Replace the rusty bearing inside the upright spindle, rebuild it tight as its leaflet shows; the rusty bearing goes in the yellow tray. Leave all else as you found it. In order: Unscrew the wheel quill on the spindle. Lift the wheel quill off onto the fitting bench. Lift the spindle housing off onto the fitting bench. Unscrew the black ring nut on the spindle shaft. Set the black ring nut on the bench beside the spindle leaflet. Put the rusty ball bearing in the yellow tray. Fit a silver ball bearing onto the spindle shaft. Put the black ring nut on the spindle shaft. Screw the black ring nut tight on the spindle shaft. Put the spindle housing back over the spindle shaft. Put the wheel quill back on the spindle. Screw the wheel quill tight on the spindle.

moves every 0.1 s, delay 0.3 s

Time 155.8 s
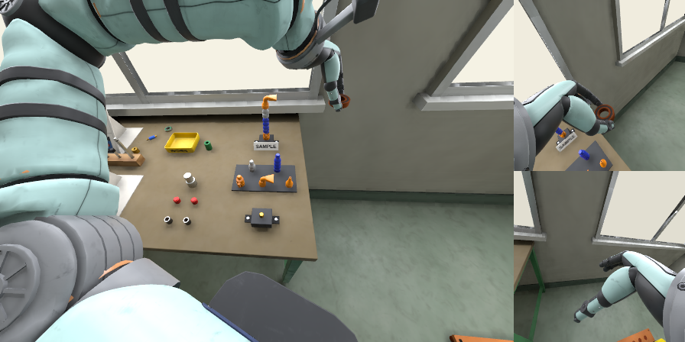C551 R605526262465588532567500574081t513490603i518589604m503590605e614524166 L535541323546586481461500408018t513482604i512441605m505462552e431511323 E527544

L458513521500488500500
L456515523500487500500
L455517523500486500500
L455517523500486501500
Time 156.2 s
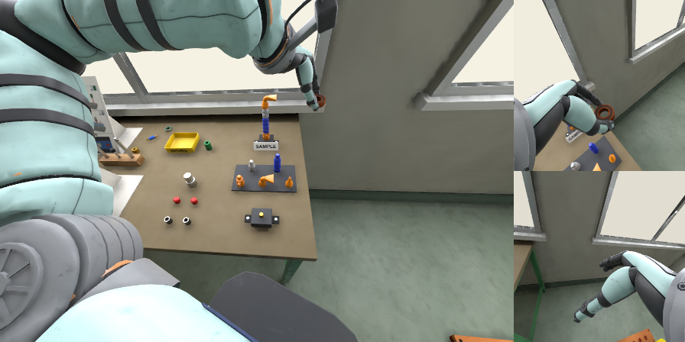C551 R605526262465588532567500574081t513490603i518589604m503590605e614524166 L522545330549586487473501404018t513482604i512441605m505462552e418514319 E527544

L456517522500487501500t502487497i502512497
L457518522500487501500
L457519523500487501500
L456519523500486500500
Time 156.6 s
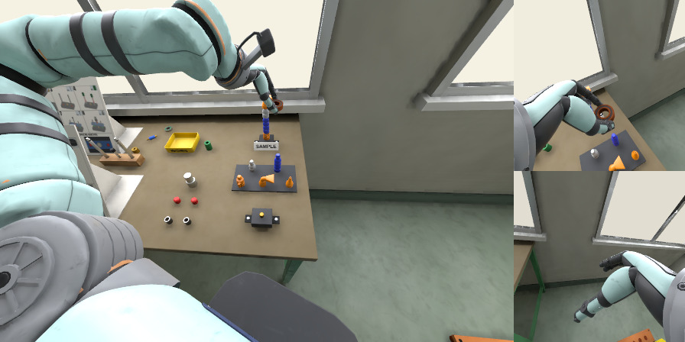C551 R605526262465588532567500574081t513490603i518589604m503590605e614524166 L503553341551586497494501400018t513482604i512441605m505462552e403519312 E527544

L457518522500486500500
L457519522500487501500
L457520522501487501500
L457520522501486500500
